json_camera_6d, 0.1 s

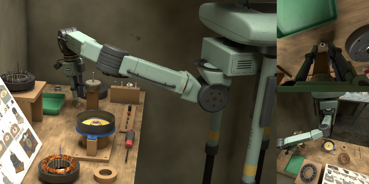R -254 11 1917, 10 95 30, 33 -32 89, 28. Base. Camera 768, 6 -93 -36
{"arm": {"position": [-0.254, 0.011, 1.917], "rotation": [-0.939, -0.006, 0.343, 0.327, -0.321, 0.889], "gripper": 0.028}, "base": [0.000, 0.000, 0.000]}

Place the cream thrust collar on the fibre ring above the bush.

{"arm": {"position": [-0.253, 0.019, 1.920], "rotation": [-0.939, -0.007, 0.343, 0.327, -0.322, 0.889], "gripper": 0.028}, "base": [0.000, 0.000, 0.000]}
